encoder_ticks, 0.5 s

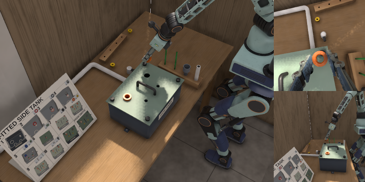R joints -61 31 -24 117 -12 14 48, 479 290 230, 43 4 -90, 8 -100 0, 40. Torso joints 339. Base. Camera -113 1239 1324, 36 -52 -78, -82 -57 -1
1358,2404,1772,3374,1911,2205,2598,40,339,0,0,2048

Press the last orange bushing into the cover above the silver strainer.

1252,2419,1743,3347,1916,2245,2663,30,339,0,0,2048
